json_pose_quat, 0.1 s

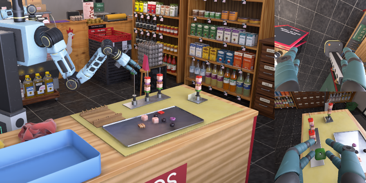R 348 -594 245, 67 -36 -65, -48 -88 0, 26, tips 19 -21 131, 19 21 131, -19 22 131, -19 -22 131. L 419 341 303, 0 0 -100, 0 -100 0, 112, tips 19 66 131, 19 -66 131, -19 -66 131, -19 66 131. Base. Camera -1122 -1576 751, 79 52 -34, 55 -84 0
{"right": {"position": [0.348, -0.594, 0.245], "rotation": [0.103, 0.880, -0.225, 0.405], "gripper": 0.026, "thumb": [0.019, -0.021, 0.131], "index": [0.019, 0.021, 0.131], "middle": [-0.019, 0.022, 0.131], "ring": [-0.019, -0.022, 0.131]}, "left": {"position": [0.419, 0.341, 0.303], "rotation": [0.000, 1.000, 0.000, -0.001], "gripper": 0.112, "thumb": [0.019, 0.066, 0.131], "index": [0.019, -0.066, 0.131], "middle": [-0.019, -0.066, 0.131], "ring": [-0.019, 0.066, 0.131]}, "base": [0.000, 0.000, 0.000]}

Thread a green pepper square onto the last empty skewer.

{"right": {"position": [0.376, -0.579, 0.249], "rotation": [0.101, 0.882, -0.218, 0.406], "index": [0.019, 0.021, 0.132], "middle": [-0.019, 0.015, 0.129], "ring": [-0.019, -0.016, 0.129]}, "left": {"position": [0.419, 0.342, 0.302]}}
